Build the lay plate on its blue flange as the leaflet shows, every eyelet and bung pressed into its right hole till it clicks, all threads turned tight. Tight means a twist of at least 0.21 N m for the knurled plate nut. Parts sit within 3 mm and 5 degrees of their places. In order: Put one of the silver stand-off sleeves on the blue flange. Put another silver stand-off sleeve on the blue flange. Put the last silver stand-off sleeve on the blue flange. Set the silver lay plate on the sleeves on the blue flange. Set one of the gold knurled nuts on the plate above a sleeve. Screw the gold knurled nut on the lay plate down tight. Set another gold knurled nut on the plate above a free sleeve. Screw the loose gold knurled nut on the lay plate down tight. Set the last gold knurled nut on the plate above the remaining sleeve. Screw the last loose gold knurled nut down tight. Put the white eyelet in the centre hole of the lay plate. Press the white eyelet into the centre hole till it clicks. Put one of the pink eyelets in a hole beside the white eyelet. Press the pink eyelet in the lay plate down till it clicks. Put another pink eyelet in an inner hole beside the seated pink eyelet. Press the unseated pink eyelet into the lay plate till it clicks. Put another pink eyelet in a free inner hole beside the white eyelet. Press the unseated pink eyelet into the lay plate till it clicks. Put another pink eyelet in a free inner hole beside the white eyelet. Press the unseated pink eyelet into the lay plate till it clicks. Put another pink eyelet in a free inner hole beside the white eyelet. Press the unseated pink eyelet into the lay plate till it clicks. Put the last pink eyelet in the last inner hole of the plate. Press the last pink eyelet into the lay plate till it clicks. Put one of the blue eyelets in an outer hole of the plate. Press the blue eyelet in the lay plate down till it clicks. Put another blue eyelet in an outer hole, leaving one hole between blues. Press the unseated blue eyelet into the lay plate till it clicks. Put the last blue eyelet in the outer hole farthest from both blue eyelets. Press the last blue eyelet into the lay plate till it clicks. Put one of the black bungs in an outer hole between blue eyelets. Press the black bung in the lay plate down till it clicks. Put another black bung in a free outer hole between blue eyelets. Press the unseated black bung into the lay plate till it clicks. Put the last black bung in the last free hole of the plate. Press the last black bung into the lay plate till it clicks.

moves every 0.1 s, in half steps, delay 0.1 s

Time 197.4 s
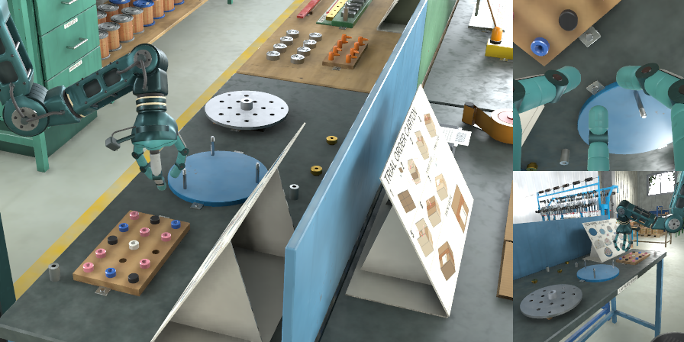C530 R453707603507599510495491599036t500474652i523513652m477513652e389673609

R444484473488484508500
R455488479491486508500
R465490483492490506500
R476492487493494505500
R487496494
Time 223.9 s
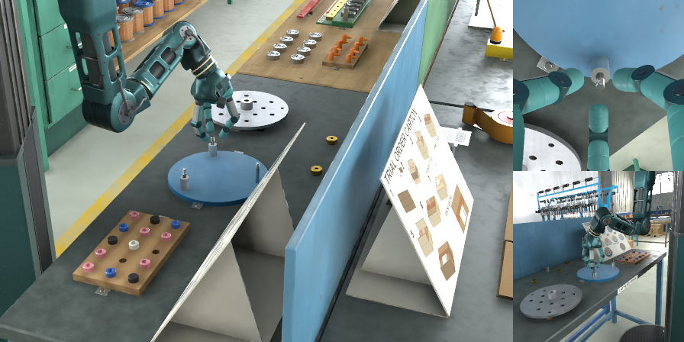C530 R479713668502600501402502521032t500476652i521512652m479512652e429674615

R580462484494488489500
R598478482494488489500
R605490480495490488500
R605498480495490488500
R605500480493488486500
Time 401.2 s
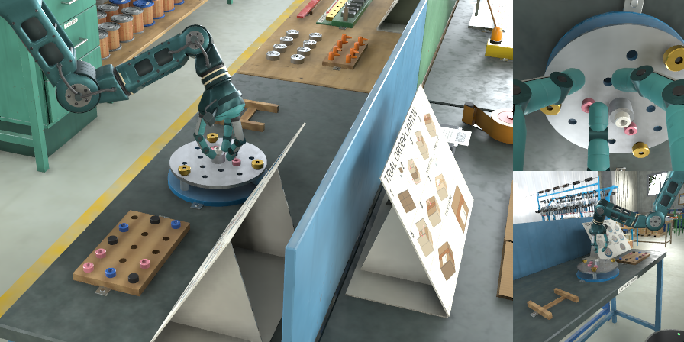C530 R485704623500600500428500570028t500478653i519511653m480511653e410668624

R449500397498514499500
R447500396500514500500
R447500396499514502500
R447500396499514502500
R450500396499514502500
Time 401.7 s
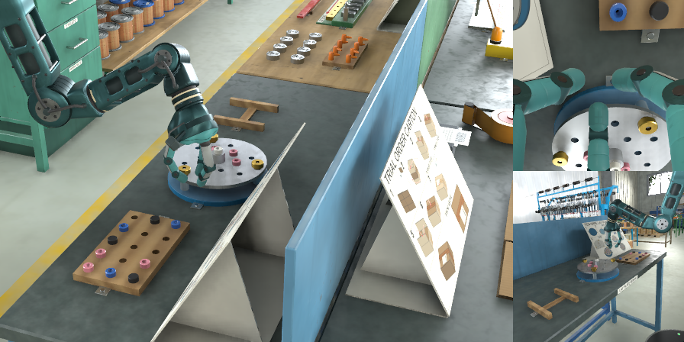C530 R471704596500600501438500578028t500478653i519511653m480511653e400672616

R449502397499514502500
R449506397497514500500
R449514397498514499500
R452532403500514500500
R457550412499512502500
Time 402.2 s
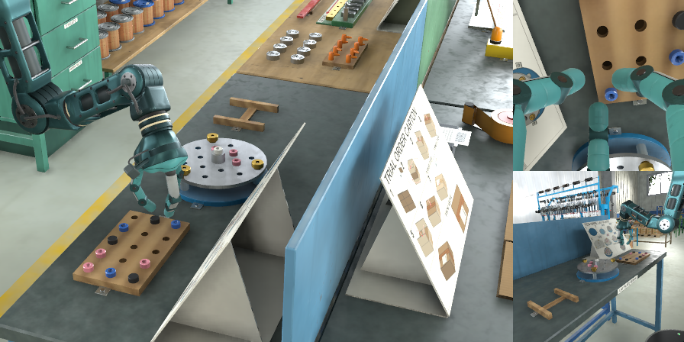C530 R460705572500600500447500585028t500478653i519511653m480511653e394673610

R469570438
R482582466
R492574488
R498554499
R502528501
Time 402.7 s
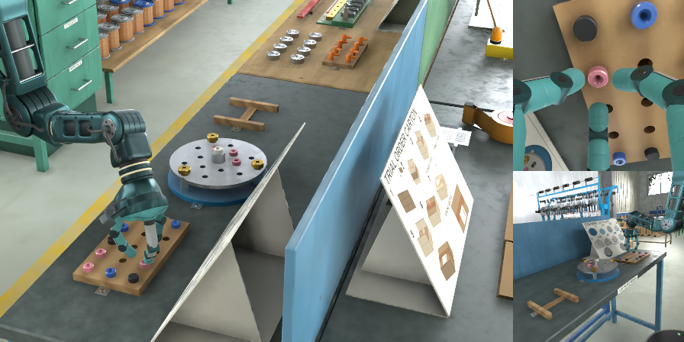C530 R451722555499600501452499588028t500478653i519511653m480511653e390673609

hold
hold
hold
Rt500505500i495497500m505497500
hold
Rt500505500
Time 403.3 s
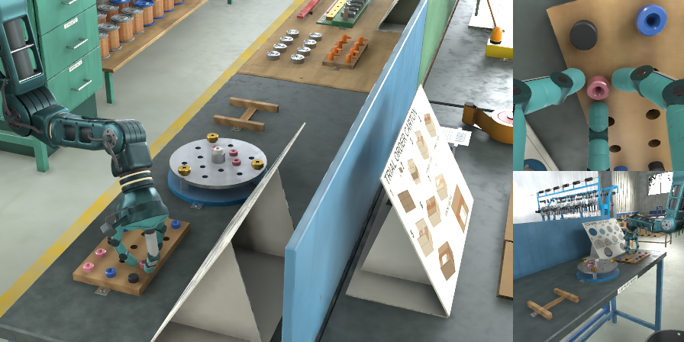C530 R451726555500600500452500588027t500478653i519511653m481511653e390673609

Rt500505500i495497500m505497500
Rt500505500i495497500m505497500
Rt500502499i498499499m502499499
Rt500506496i492495495m508496495
Rt500511494i486492491m514492491
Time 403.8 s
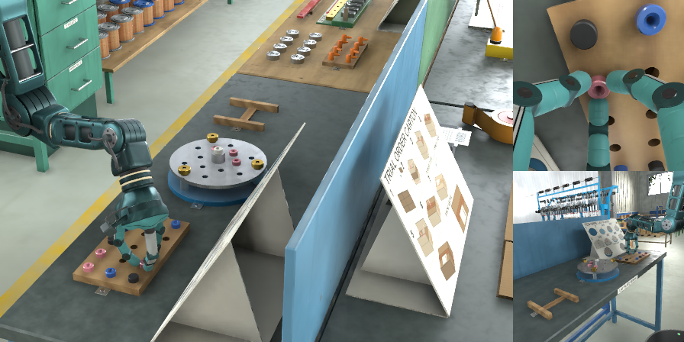C530 R451725555500600500452500588017t500483654i514508654m486508654e390673609

Rt500513493i483490489m517490489
Ri484491490m516491491
R500488500
R500466500
R502438510
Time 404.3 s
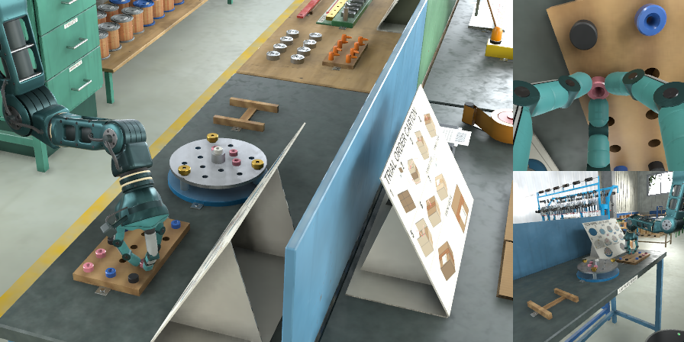C530 R451726555500600500452500588014t500484652i513508652m487508652e390673609

R508418528
R514420557
R520440586500498500500
R522464606
R525482614502498501500
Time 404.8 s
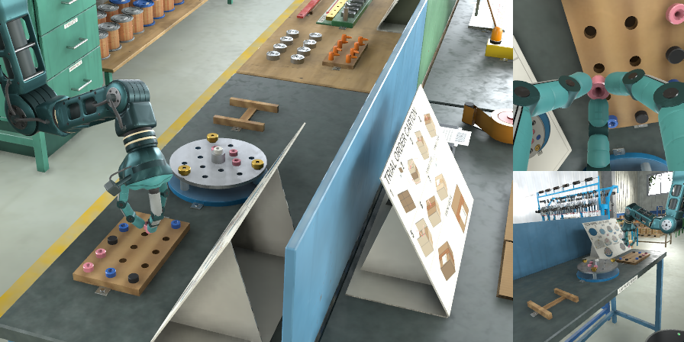C530 R454708566500600499452501588014t500484652i513508652m487508652e391673611

R525494614502498501500
R527500616
R528500614503498500500
R528500614503496500500
R527500616
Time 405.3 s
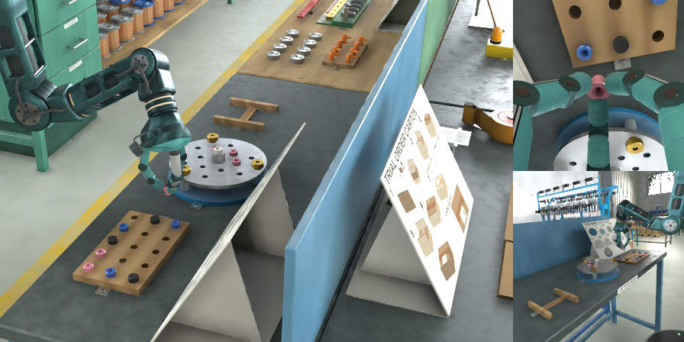C530 R460705595500600499451501587014t500484652i513508652m487508652e391674617

R525502614500498500500
R527500616500498500500
R527502616
R526502613503498500500
R526504613
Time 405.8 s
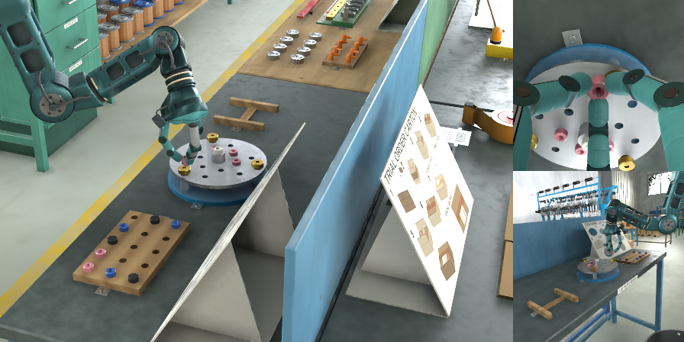C530 R467706625500600499449501586014t500484652i513508652m487508652e399672624

R523508599
R517514575
R509516545
R504508520
hold
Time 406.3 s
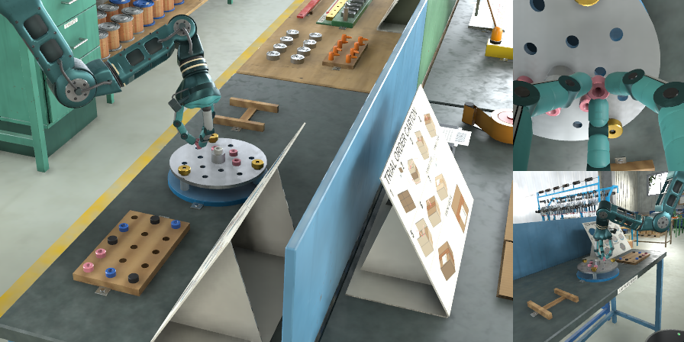C530 R472708647500600499448500586014t500484652i513508652m487508652e406668633

hold
hold
hold
R500514500
R500526500
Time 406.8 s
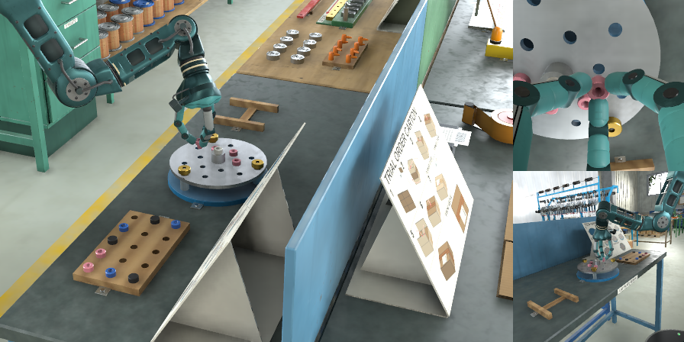C530 R472708648500600500448500586014t500484652i513508652m487508652e406668633

R500532500
R500528500
R500522500
R500518500
R500510500
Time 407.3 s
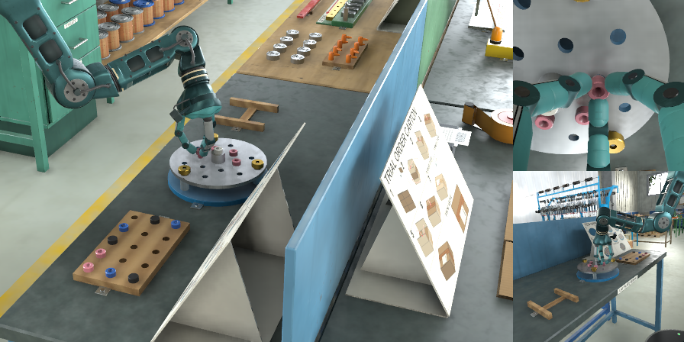C530 R472715648500600500448500586014t500484652i513508652m487508652e405669633

hold
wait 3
Rt500506497i492495496m508495496
Rt500501500i499500500m501500500
R500498500t500499500i501500500m499500500
Rt500498500i501501500m499501500
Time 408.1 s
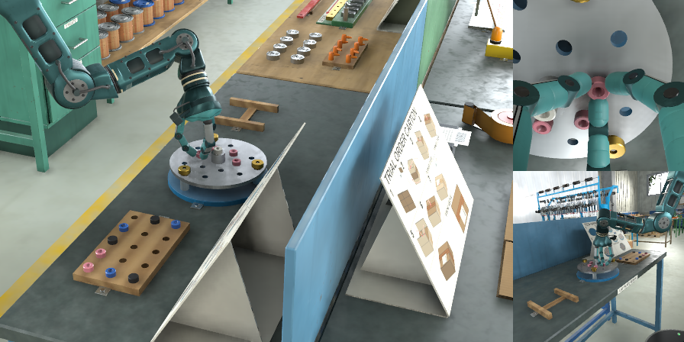C530 R472716648500600500448500586016t500484652i514508652m486508652e405669633

R500498500t500498499i501501499m498501499
R500498500t500498499i502501499m498501499
Rt500496500i504502500m496502500
R500498500
Rm497502501
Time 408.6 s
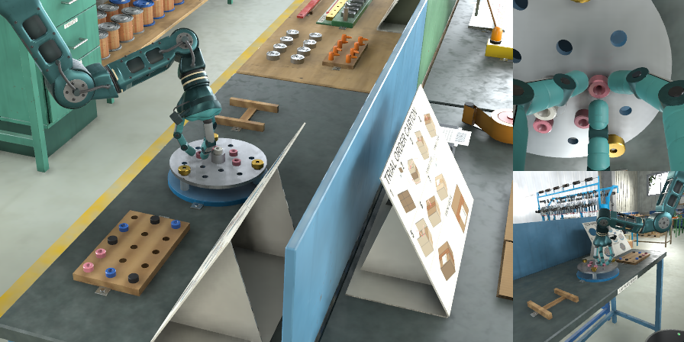C530 R472716648500600500448500586022t500480652i517510652m483510652e405669633

R500498500i502501500
R500496500
Rt500499500
R500496500
hold
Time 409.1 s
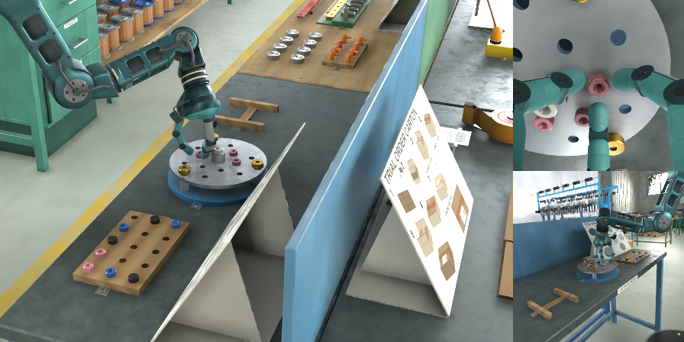C530 R472715648500600500448500586028t500478652i520511652m481511653e405669633

hold
hold
R500496500t500504500i496498500m504497500
R500492500
R501490498t500504500m505497500
Rt500504500i496498500m505497500
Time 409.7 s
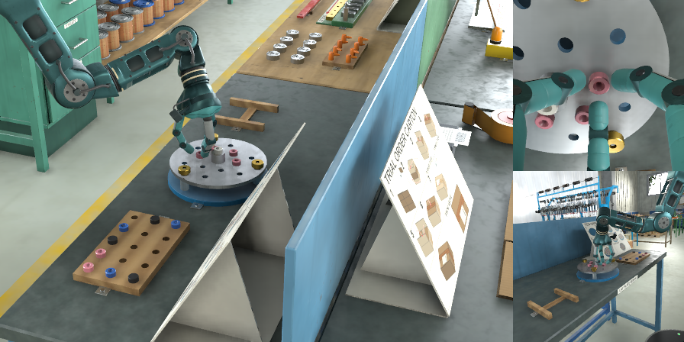C530 R472714648500600500448500586024t500480652i518510652m483510653e405669633

R500496500t500504500i496498500m505497500
Rt500504500i496498500m505497500
Rt500504500i496498500m505497499
R498502499t500504500i496498500m505497499
Rt500504500i496498500m505497500
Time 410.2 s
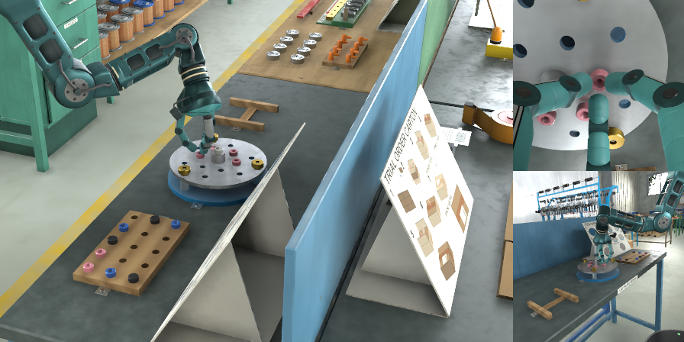C530 R472713648500600500448500586011t500485652i513507652m490506653e406668633

R500504500t500504500i496498500
R500506500t500504500i496497500m504498500
R500510500t500504500i496497500
R497514500t500505500i495497499
R494520498t500502500i498499499
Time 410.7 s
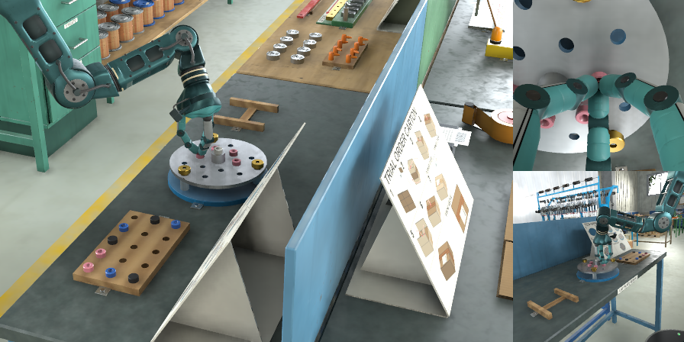C530 R472714648500600500448500586001t500491653i508505653m494503653e405669633

R491530498t500504498i494496497m507496497
R491534498t500504497
R491536498
Rt500504498
hold
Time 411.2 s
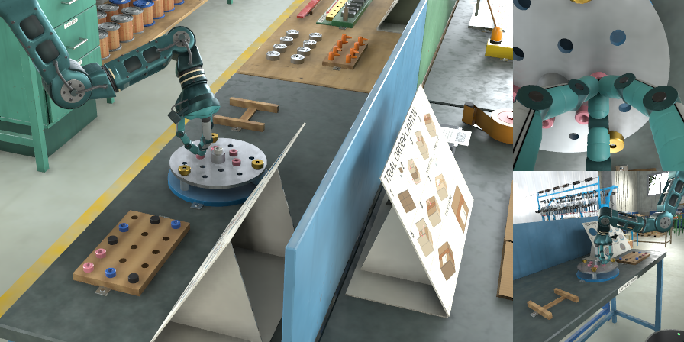C530 R472715648502600501448500586000t500492652i507504652m494503653e405669632

hold
R496518499t500502499i496498498m505497498
R500498500t500496499i502501499m497502499
R503476500t500489500i510505500m489506500
R500456494t500487500i512507500m487508500
R480448465500502500500i510506501
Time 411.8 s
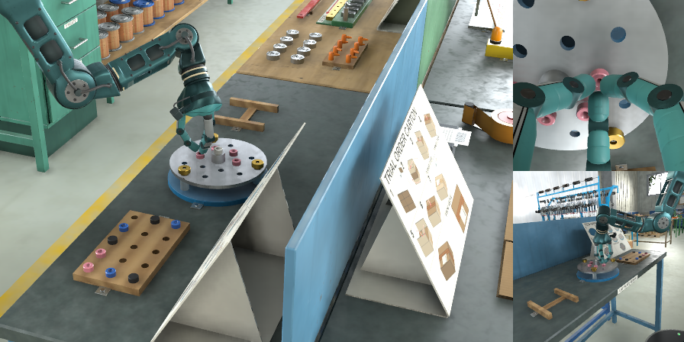C530 R472712648500600500448500586010t500485652i511507652m490506652e405669633

R461456429500504500500
R449474406500506500500
R449488397499506502500
R447496396499506502500
R447500396499506502500
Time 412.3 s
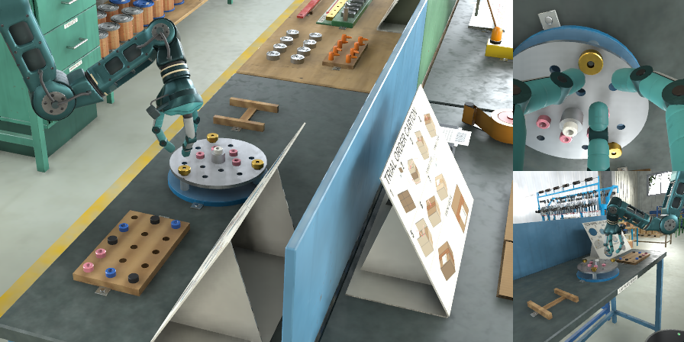C530 R462704628500600500452500588028t500478653i519511653m481511653e397672625

R446502398498506499500
R446500398498506499500
R446500398499506502500
R447500396499506502500
R447502396497506500500
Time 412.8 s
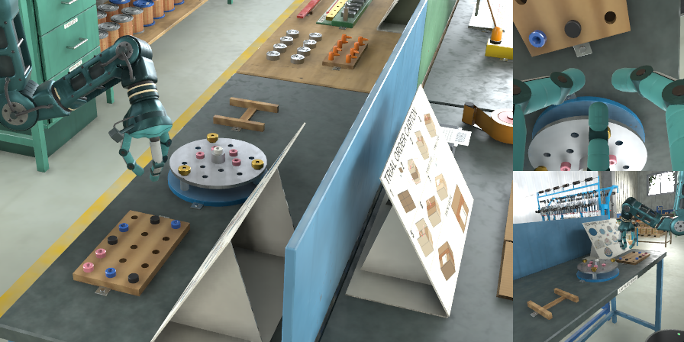C530 R448704601500600501456499590028t500478653i519511653m481511653e382675618

R447502396498506499500
R446506398500506500500
R447514399499506502500
R449532403497506500500
R457550412497506500500
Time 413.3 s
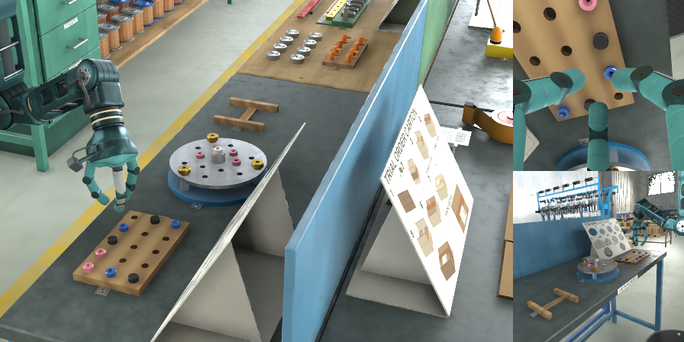C530 R434706574500600501461499592028t500478653i519511653m481511653e375675619

R469570438
R483582464
R493576486
R500556497
R500530500
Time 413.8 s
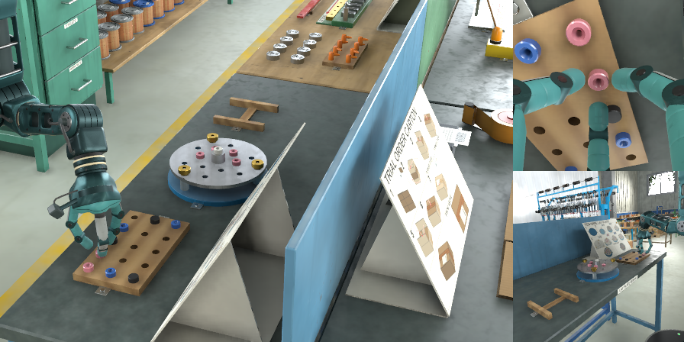C530 R429723563500600501463499593028t500478653i519511653m481511653e373674622

hold
hold
Rt500503500i498499500m503499500
Rt500505500i496497500m505497500
Rt500505500
Rt500505500i495497500m505497500
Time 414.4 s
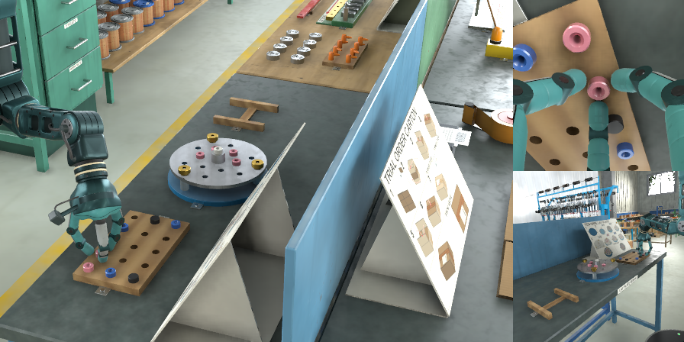C530 R429726563500600500463500593024t500480653i518510653m482510653e372674622

Rt500505500i495497500m505497500
Rt500501500i498499500m501500500
R500502500t500505497i494496496m507496496
Rt500509494i488493492m513493492
R500498500t500514493i483490490m517490490
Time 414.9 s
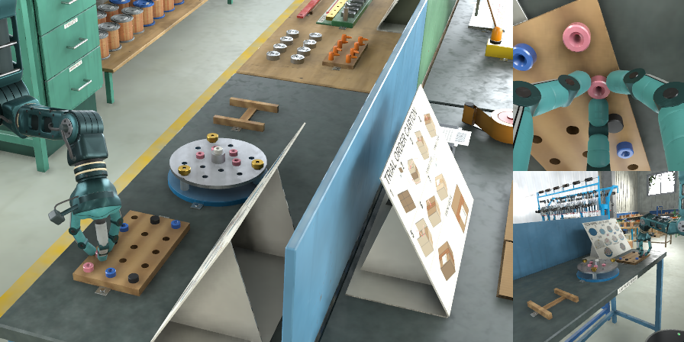C530 R429726563500600500463500593017t500483653i515508653m485508653e372674622

R500480500t500513494i484491491
R503458503
R514436515500498500500t500512494
R528426532
R547438556500496500500
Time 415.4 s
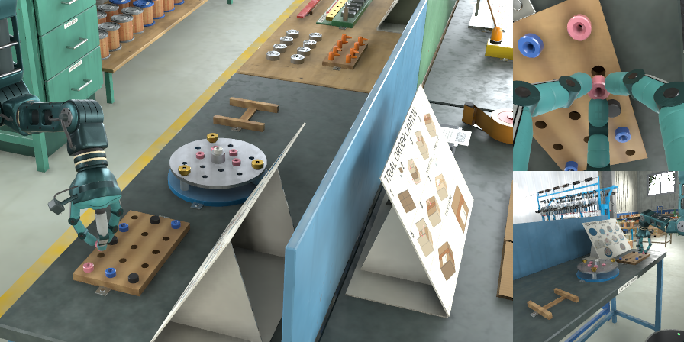C530 R430718564500600500463500593014t500485652i513508652m486508652e373674622

R559462575500496500500
R567482585500496500500
R571492586503496500500
R571498586503494500500
R571500586
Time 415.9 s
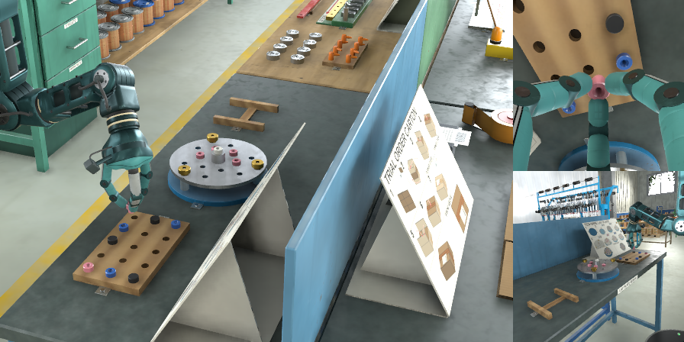C530 R444709582500600499460501592014t500485652i513508652m487508652e378675618

R568500586500496500500
R568500586501496498500
R568500586503494500500
R570500587
R570498587500496500500
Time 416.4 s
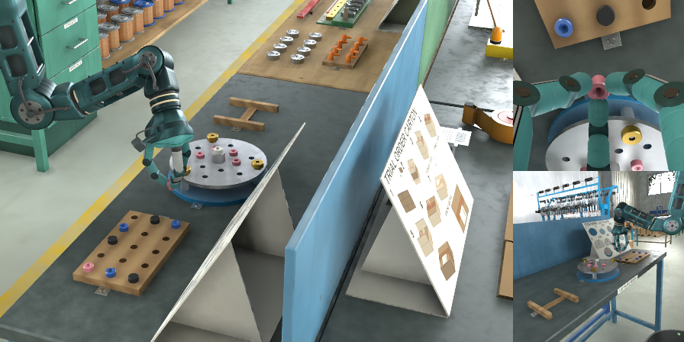C530 R462709605500600499456500590014t500485652i513508652m487508652e392673619

R570500584500496500500
R568500583501496498500
R565500580
R553498567
R537498548
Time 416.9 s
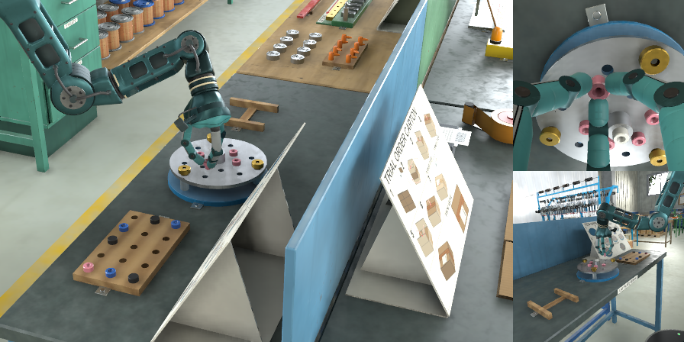C530 R480709626500600499453501588014t500485652i513508652m487508652e410668627

R519500524
hold
hold
hold
hold
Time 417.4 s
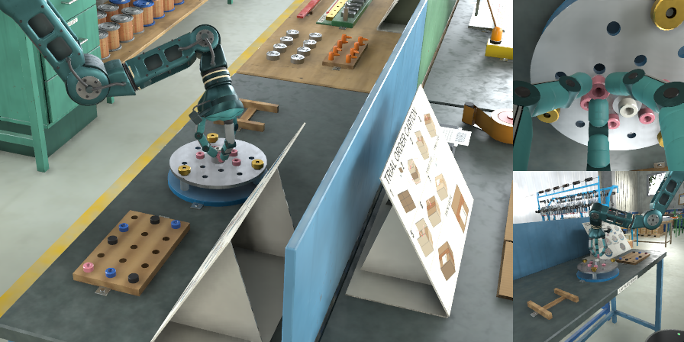C530 R485709633500600500453500588014t500485652i513508652m487508652e415665630

R502512501
R500526503
R499532502
R500528500
R500522500
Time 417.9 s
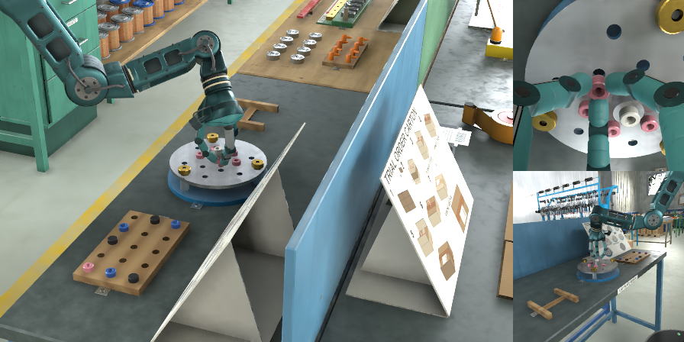C530 R485713633500600500453500588014t500485652i513508652m487508652e414666630

R500518500
hold
R500504500
hold
hold
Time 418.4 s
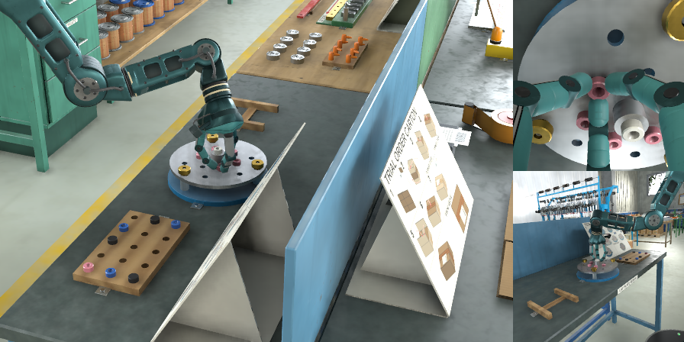C530 R485717633500600500453500588014t500485652i513508652m487508652e414666629

R500498500t500509496i489494494m512492493
Rt500503499i496498498m504497498
R500496500t500499500i501500500m499500500
Rt500499500m499501500
Rt500498500i501501500m498501500
Rt500498500i502501500
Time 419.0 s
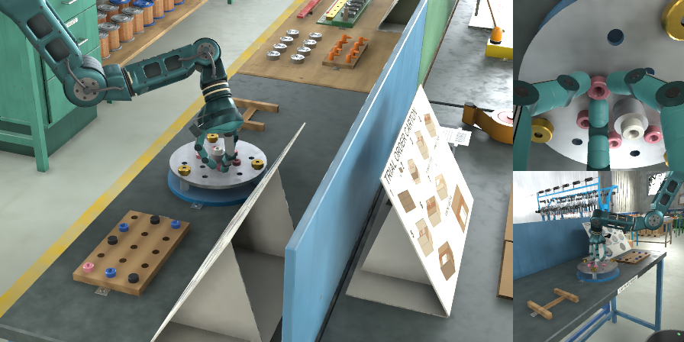C530 R485716633500600500453500588017t500483652i515508652m485509653e414666629

Rt500495500i504502500m496502500
R500498500i504502500
hold
R500498500m498501500
R500496500
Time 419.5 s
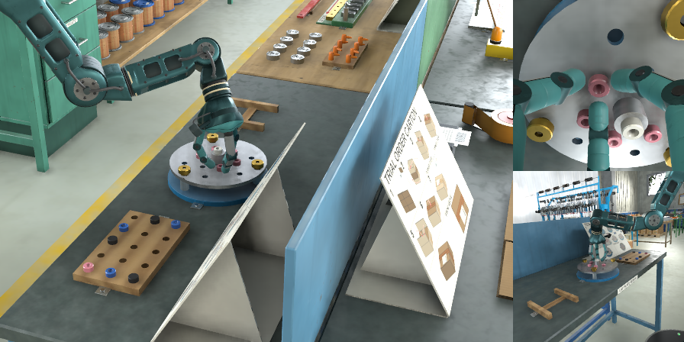C530 R485716633500600500453500588027t500478652i519511652m481511653e414666629

hold
R500496500
hold
hold
hold
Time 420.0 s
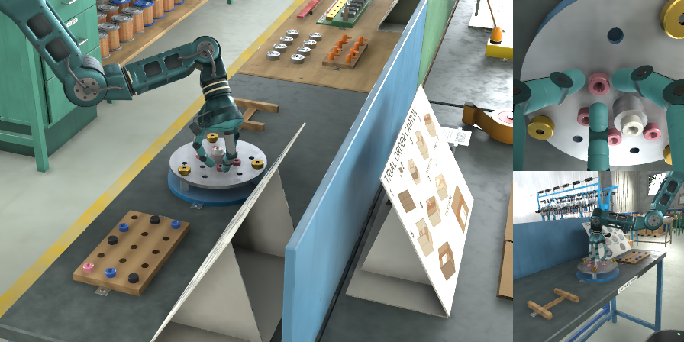C530 R485715633500600500453500588028t500478652i519511652m480511653e414666629

R500496500t500505500i496498500m505497500
R500490500
R500490500t500505500i496498500
R500494500t500505500i496498500m505497500
R500496500t500505500i496498500m505497500
Rt500505500i496498500m505497500
